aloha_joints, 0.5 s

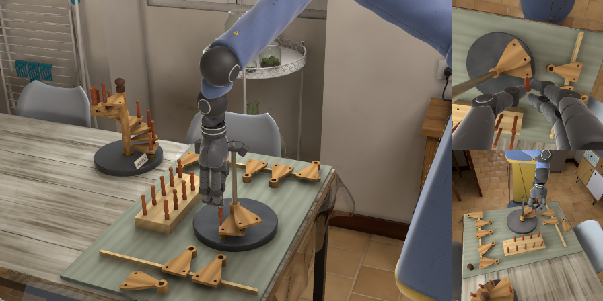R joints 112 12 -117 107 -62 14 74, 680 68 912, 0 0 -100, -34 94 0, 2, tips 0 -14 176, 15 13 179, -15 9 177. Torso joints 651. Base. Camera -166 1087 1735, 55 -69 -46, -79 -61 -3
[1.959, 0.201, -2.043, 1.872, -1.090, 0.247, 1.297, 0.01, 0.000, -0.014, 0.176, 0.015, 0.013, 0.179, -0.015, 0.009, 0.177, 0.651, 0.000, 0.000, 0.000]

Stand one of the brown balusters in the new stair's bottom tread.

[1.939, 0.213, -2.043, 1.861, -1.079, 0.265, 1.279, 0.00, 0.000, -0.011, 0.175, 0.015, 0.008, 0.177, -0.015, 0.008, 0.177, 0.651, 0.000, 0.000, 0.000]
